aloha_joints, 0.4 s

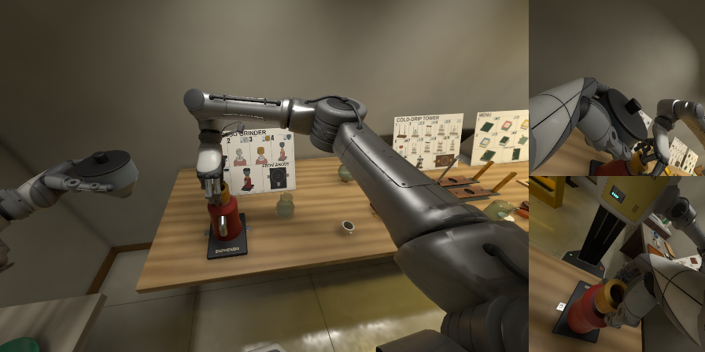R joints 93 27 -72 78 132 -96 -94, 563 34 222, 0 0 -100, -97 24 0, 65, tips 12 10 134, 26 91 136, 7 91 136, -11 45 66. L joints 7 88 -20 127 32 5 133, 563 281 338, 15 -98 -15, -99 -15 0, 98, tips 9 7 133, 26 -109 135, 7 -107 135, -11 -106 132. Torso joints 660. Base. Head -13 39. Camera 139 -16 610, 75 -17 -63, -22 -98 0
[0.117, 1.539, -0.356, 2.210, 0.550, 0.092, 2.317, 0.95, 0.009, 0.007, 0.133, 0.026, -0.109, 0.135, 0.007, -0.107, 0.135, -0.011, -0.106, 0.132, 1.620, 0.477, -1.251, 1.368, 2.300, -1.677, -1.634, 0.63, 0.012, 0.010, 0.134, 0.026, 0.091, 0.136, 0.007, 0.091, 0.136, -0.011, 0.045, 0.066, 0.660, 0.000, 0.000, 0.000, -0.220, 0.682]

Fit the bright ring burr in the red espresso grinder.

[0.115, 1.541, -0.352, 2.212, 0.550, 0.091, 2.318, 0.80, 0.007, -0.036, 0.134, 0.024, -0.088, 0.138, 0.006, -0.088, 0.134, -0.011, -0.100, 0.133, 1.617, 0.656, -1.313, 1.593, 2.291, -1.253, -1.151, 0.69, 0.012, 0.007, 0.134, 0.026, 0.094, 0.136, 0.007, 0.095, 0.136, -0.011, 0.044, 0.071, 0.660, 0.000, 0.000, 0.000, -0.220, 0.682]
